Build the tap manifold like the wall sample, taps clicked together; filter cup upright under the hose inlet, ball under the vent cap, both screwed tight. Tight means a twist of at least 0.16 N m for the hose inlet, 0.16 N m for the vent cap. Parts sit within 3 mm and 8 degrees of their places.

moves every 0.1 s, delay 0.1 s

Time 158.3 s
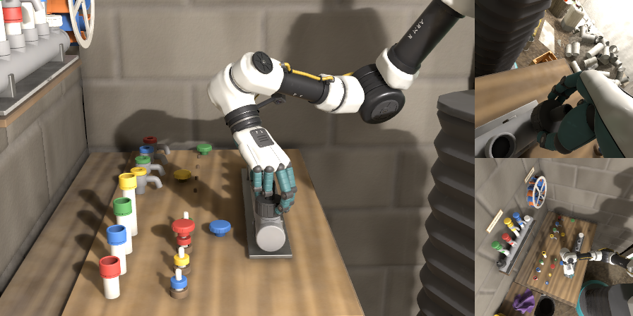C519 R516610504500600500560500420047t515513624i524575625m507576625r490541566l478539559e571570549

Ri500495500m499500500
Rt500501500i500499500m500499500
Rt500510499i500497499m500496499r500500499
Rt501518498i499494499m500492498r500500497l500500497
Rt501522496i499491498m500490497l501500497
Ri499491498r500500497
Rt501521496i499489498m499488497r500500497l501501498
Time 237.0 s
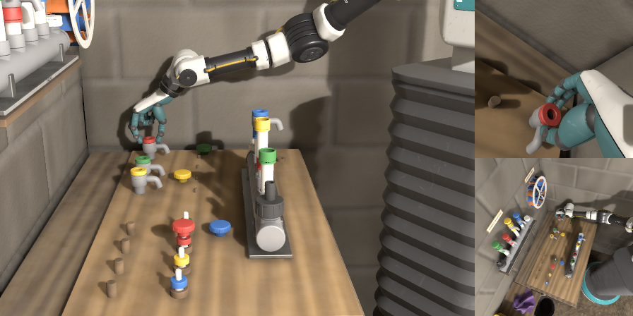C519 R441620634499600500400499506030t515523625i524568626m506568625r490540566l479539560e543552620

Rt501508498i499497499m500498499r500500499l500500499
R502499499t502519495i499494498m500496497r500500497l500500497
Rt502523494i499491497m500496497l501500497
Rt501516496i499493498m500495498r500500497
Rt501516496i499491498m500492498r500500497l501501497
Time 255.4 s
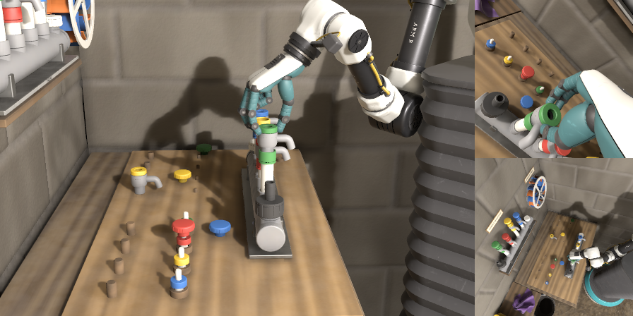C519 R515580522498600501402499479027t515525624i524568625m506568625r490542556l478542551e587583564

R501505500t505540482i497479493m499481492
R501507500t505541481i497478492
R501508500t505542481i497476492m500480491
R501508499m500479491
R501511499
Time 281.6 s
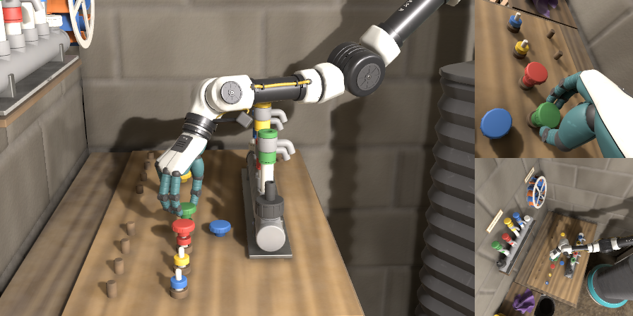C519 R474619521501600499437500422033t515521624i524570625m507570625r490543557l478541551e563560563

R503515501
R504518501
R504520501
R504520501
R505520501
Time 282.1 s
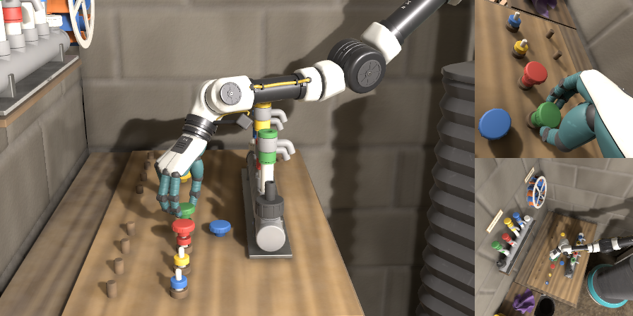C519 R473620521499600499437499422033t514522624i524570625m506570624r490543556l478541551e562558562

hold
hold
R506508502t504535488i498481495m500484495
R506497501t504531491i498484496m500486496
R505486501t503527492i498486496m500488496
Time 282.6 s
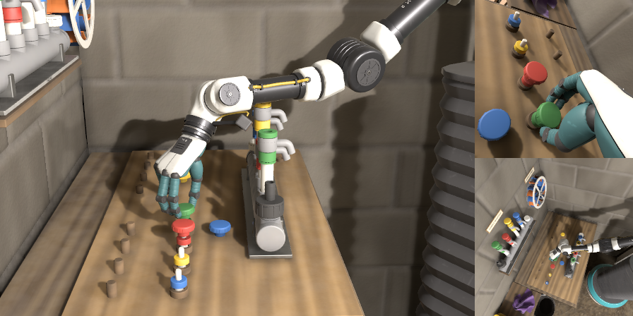C519 R474620521500600499437499422033t514521624i525570625m506570624r490543556l478541551e563559563

R505475501501499499500t503525493m499488496
R510461501501497500500t503523494i498487497m499489497
R517452501500496500500t503521495i498488497m500490497
R523451501500495500500
R526452501500494500500t502520495i498489497m500491497
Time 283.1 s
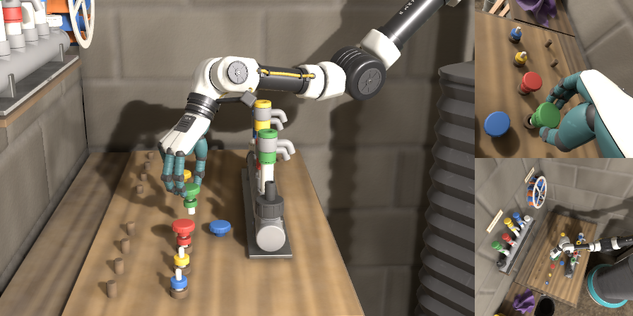C519 R477607521501600500440501420034t515521624i525570625m506570625r490543556l478541551e565563567

R528453500500494500500
R529453500500494500500i498490498
R529453501500494499500
R528452501500494499500t501519496
R529452500500494499500
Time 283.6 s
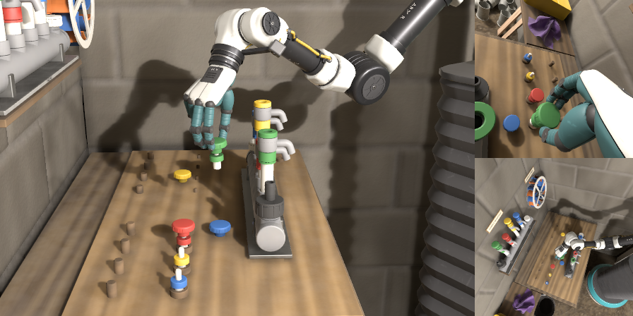C519 R491584522500600500448500415034t515521624i524571626m506570625r490543556l478541551e568566573

R531454500500494500500
R537463500500494500500m500492497
R540475499500494500500
R537489499500495499500
R529498498500496499500
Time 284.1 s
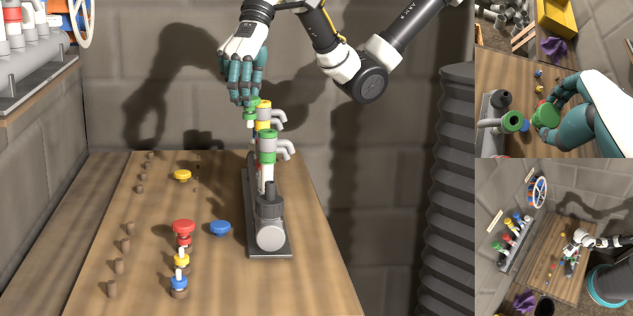C519 R507565523499600500457500410034t514520624i524570626m506570625r490543556l478541551e569567575

R516502499
R506500499
hold
R501499499
hold
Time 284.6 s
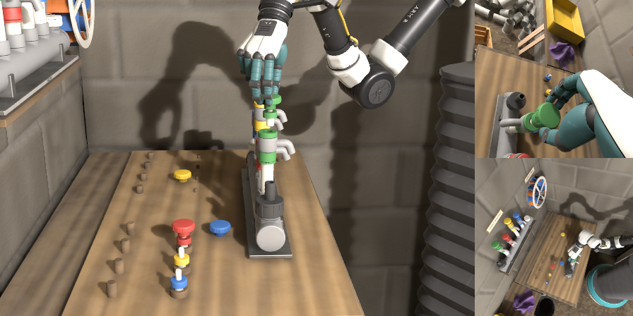C519 R515565523500600500460500408034t514520624i524570626m506570625r490543556l478541551e572570576

hold
R502498498
R502499498
hold
hold
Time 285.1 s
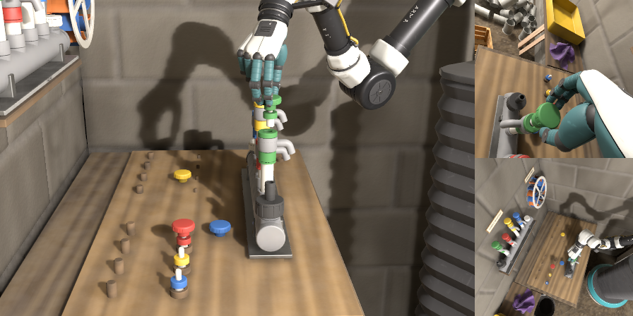C519 R515565522500600500460500408034t514520624i524570626m506570625r490543556l478541551e572570575

hold
R500498500499500501500
R498498500497500501500
R498499501497500501500
R500501501498500501500
R501503500
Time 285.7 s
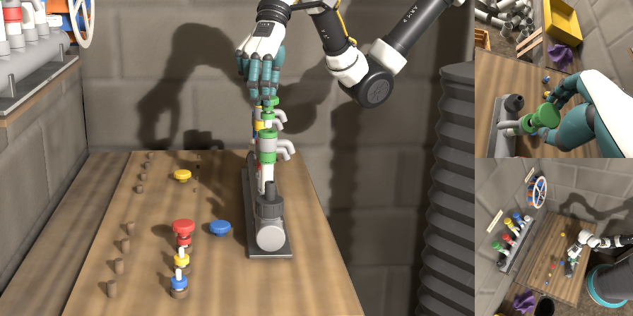C519 R514565522499600497460497408034t514520624i524570626m506570625r490543556l478541551e572570579

R502504499
R502504499
R501504499
R501504499
R501504500
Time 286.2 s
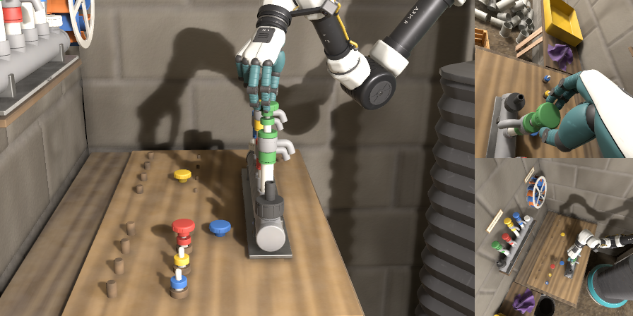C519 R514568522499600497460497408034t514520624i524570626m506570625r490543556l478541551e574571579

R502502500
hold
R501499499
hold
hold
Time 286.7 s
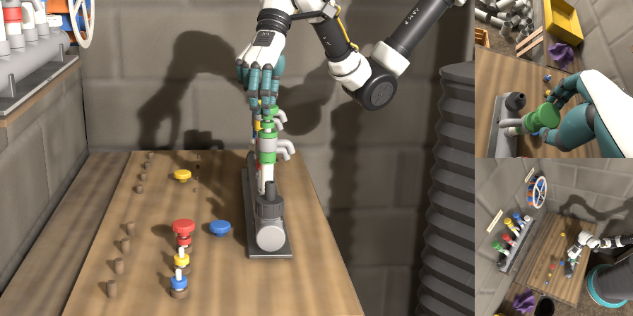C519 R514570522499600497460497408034t514520624i524570626m506570625r490543556l478541551e574571579

hold
hold
hold
R501498500
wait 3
R502501499t502529491i498486496m500487495l501500501
R502505499t503538486i498481494m500482493
R502507500t504539486i498480494
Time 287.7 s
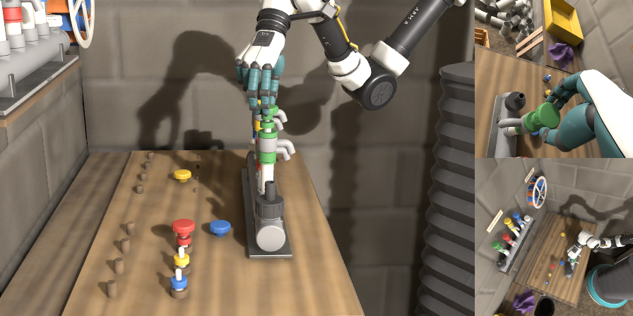C519 R514570522499600497460497408034t514521624i524570625m506569625r490543556l478541551e575572580

R501507500i497480494
R501507500m499481492
R501510499
R501514500
R500516500m499482494
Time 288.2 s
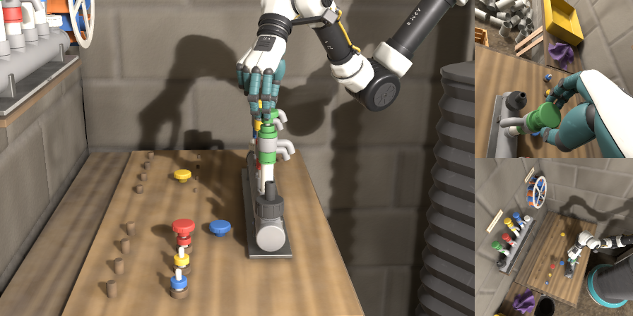C519 R514572522497600496460495408033t513521624i525570625m506569624r490543556l478541551e576572580

hold
R499515499
hold
hold
R499506500t504530491i498485496m500487496
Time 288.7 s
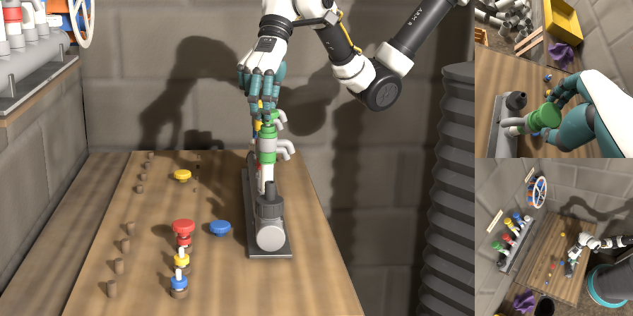C519 R514572522497600496460495408033t513521624i524569625m505569624r490543556l478541551e576572580

R499498500t501511498i499495499m500495499
R499497499t500499500i500501500m500501500
Rt500497500i500503500m500503500
Rt499496500i500505500m500505500
Rt500492500i499510500m500509500r500500503l500499502
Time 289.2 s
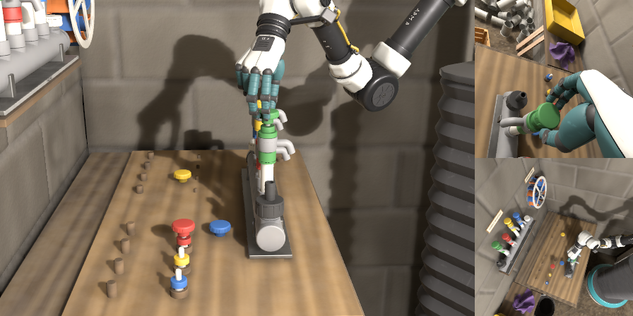C519 R514572522499600497460497408037t513518624i525572625m505570625r490543556l478541551e575572580

Rt501494500i499508500m501508500r500499504l500498505
R502498499t502497500i499504500r500498507l500499504
Rt501501500r500499504
Rt501500500i500501500m500502500r500501503l500500502
R501497500r500500502
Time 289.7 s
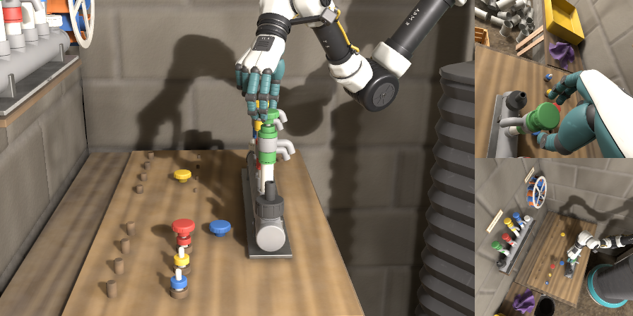C519 R514572522499600497460497408052t514513624i524580625m506580625r490541562l478540556e575572580

R500494500
R496488501500501500500l501500502
R490486505500502500500r500499502
R478497514501505500500
R466512523501508500500l500499501
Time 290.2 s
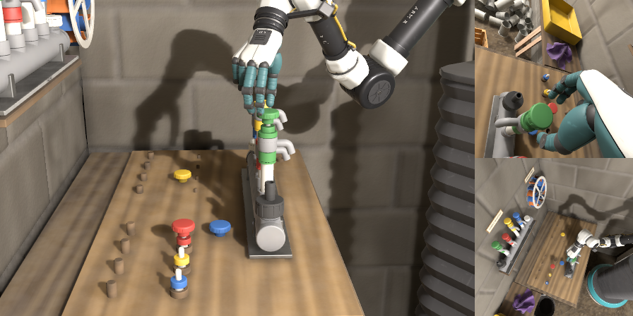C519 R510568524499600497458497409054t515512624i524581625m506581625r490540565l479540559e571569583

R463524530500510500500
R465528534500511500500
R470530536500510500500
R473530536501510501500
R476531537501510501500
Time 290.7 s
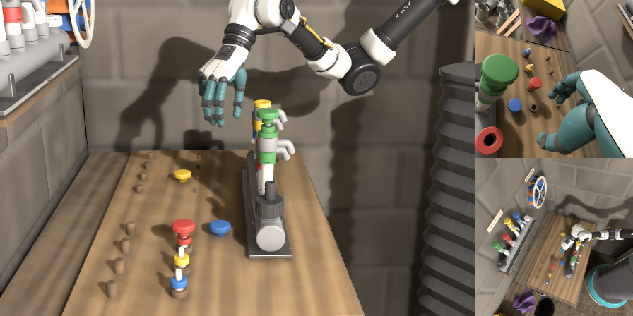C519 R494580539500600498444498417054t515512624i524581625m506581625r490540566l478539559e569565596

R478532538501510500500
R480533540500510500500
R480533541500510500500
R481533541501509501500
R482533541501509501500
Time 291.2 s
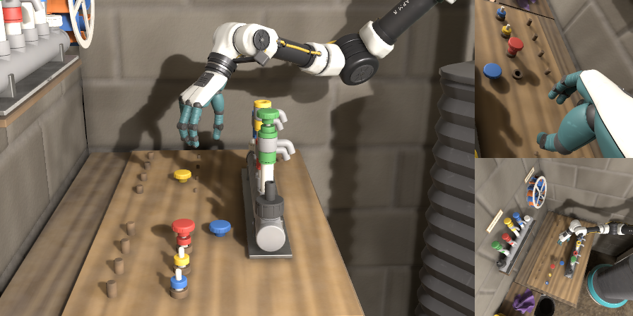C519 R480599561500600499429499429054t515512624i524581625m506581625r490540566l478539559e570562609

R483532541500510500500
R483531542500510500500
R483531541501510500500
R483529539501509500500
R485523532501507500500
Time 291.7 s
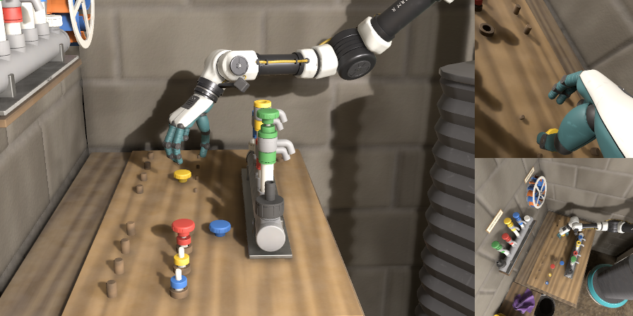C519 R471617583500600499418500442054t515512624i524581625m506581625r490540566l478539559e568559609

R489516523501505501500
R495507511501503501500
hold
hold
R502498499500500500500
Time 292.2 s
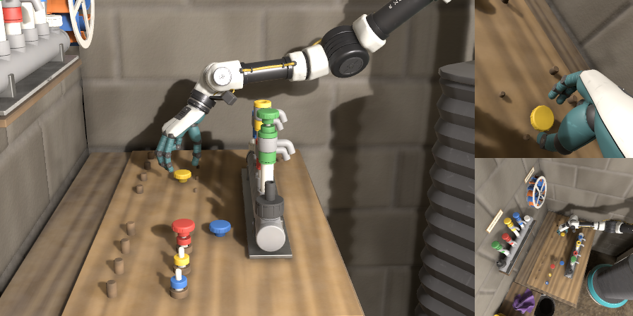C519 R466623592500600500415500448054t515512624i524581625m506581625r490540566l478539559e565558606

hold
hold
R502502499
R502506499
R502508499
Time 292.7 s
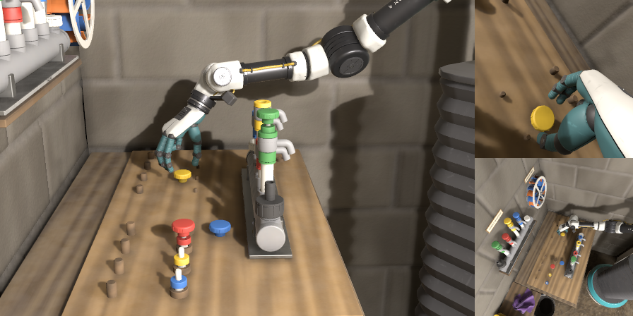C519 R467624592500600500415500448054t515512624i524581625m506581625r490540566l478539559e564558605

R501508499t500506500i500494500m500495501
R501506499t500512500i500488500m500489501
R502503499t500512500i500488500m500488500
R502500499t500511500i500488500m500487500
Rt500501499i500499499m500499499
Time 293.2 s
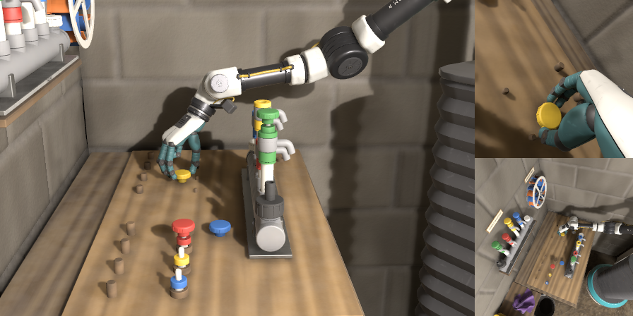C519 R466628591500600500415500448037t515520625i524572626m506573626r490540566l478539559e563558603

Rt501509498i499498499m500497498r500500498l500501499
Rt502517496i499496498m500495497r500500497l501500497
Rt502518496i499493498m500493497l501501497
Rt502518496i499491498m500491497r500500497
R502497500m500491498r500500497l501500498
R502495500l500500498
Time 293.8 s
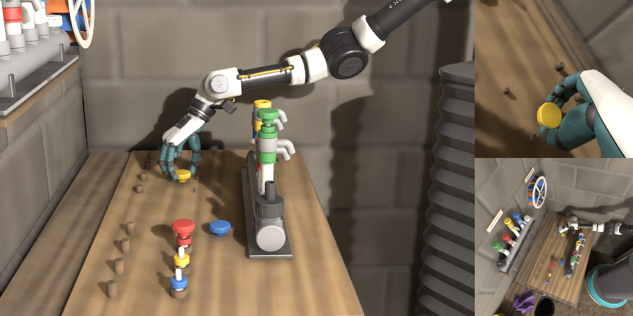C519 R466628591500600500415500448035t515521624i524571625m506572625r490540562l479540556e563558603

R502491499r500500497l500500498
R502485493500499500500
R504479485500497500500t501517496r500501497l500501498
R506476472500494500500
R508475461500492500500
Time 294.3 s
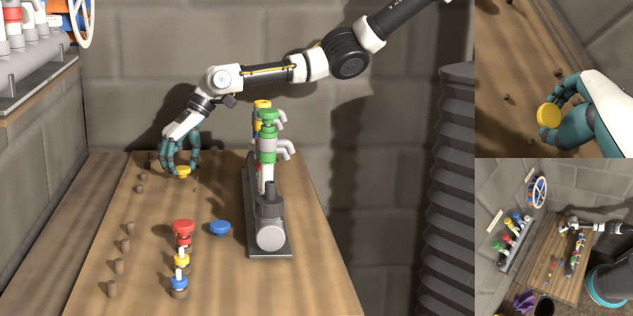C519 R467623587500600500416500446035t515521624i524571625m506571625r491541558l479540553e565559605

R509476453500492500500r499501498l500501498
R511477450500491500500
R511478450500491500500
R511479451500491500500r500502499
R512479450499491500500
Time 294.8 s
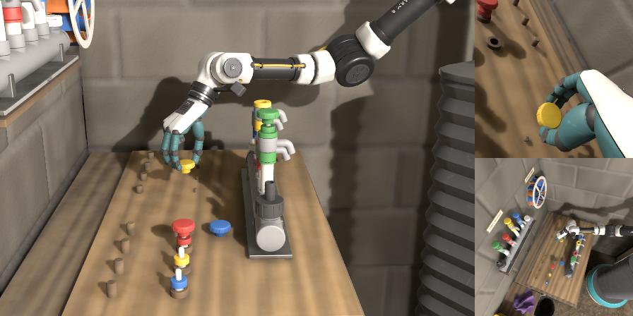C519 R471613566500600500425500434034t515521624i524571625m506571625r490542556l478542551e567562599

R513481450499491500500
R514481449500491500500
R514481450500491500500
R514480451500491500500
R513482454500492500500
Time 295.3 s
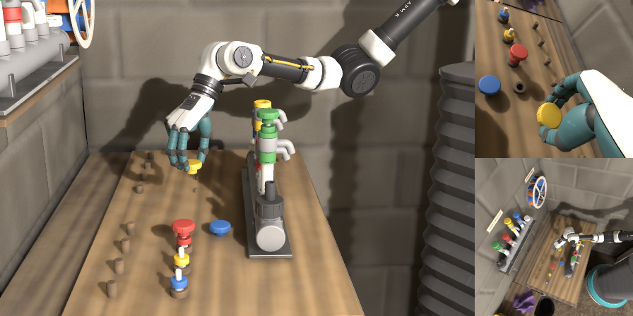C519 R478602538500600500437500422034t515521624i524571625m506571625r490543556l478542551e566565580

R511486463500493500500
R509489473500495500500
R505493486
hold
hold
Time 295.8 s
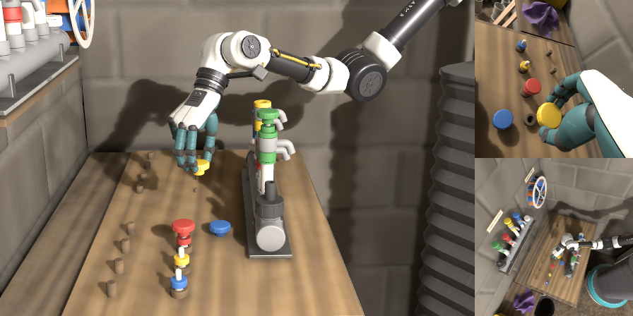C519 R482597523500600500444500417034t515521624i524571625m506571625r490543556l478542551e566565571

hold
hold
hold
B502504496
B506512489
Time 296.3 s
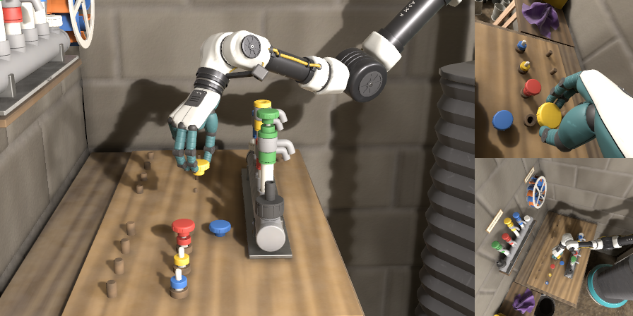C519 R481597524500600500444500417034t515521624i524571625m506571625r490543556l478542551e566565571

B512522480
B517531472
B521538464
B525545458
B529551452
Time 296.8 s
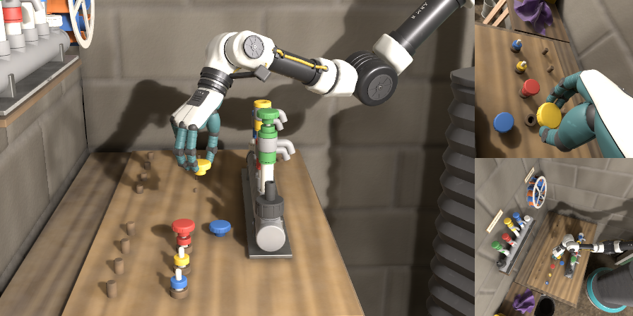C519 R482597522500600500436500424034t515521624i524571625m506571625r490543556l478542551e572565560

B532556447
B534559443
B535562441
B536563440
B536563440
